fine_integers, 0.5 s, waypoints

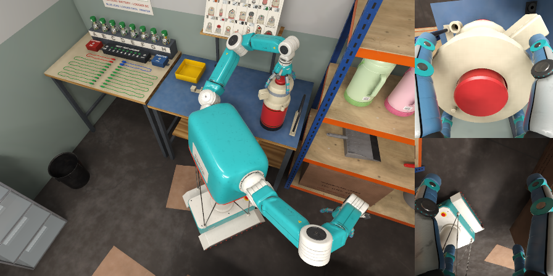R 334 -507 829, 0 -2 -100, -96 -30 0, 126, tips 0 -72 124, 72 0 123, 0 73 123, -73 0 123. L 412 149 1089, 0 1 -100, -99 10 0, 126, tips 0 75 122, 77 0 121, 0 -77 120, -74 0 122. Base. Camera -256 -611 2019, 18 54 -82, 92 -40 -6
33395,-50729,82923,25181,-18570,220,12610,0,-7242,12351,7249,0,12323,0,7268,12333,-7263,0,12317,41154,14868,108888,-20991,23303,117,12610,0,7476,12235,7674,0,12103,0,-7716,12031,-7395,0,12199,0,0,0

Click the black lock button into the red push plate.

33394,-50732,82902,25181,-18572,228,12610,0,-7236,12353,7267,0,12335,0,7305,12378,-7251,0,12347,41195,14889,110724,-20994,23301,112,12610,0,7640,12173,7627,0,12077,0,-7684,12071,-7575,0,12112,6,-3,3
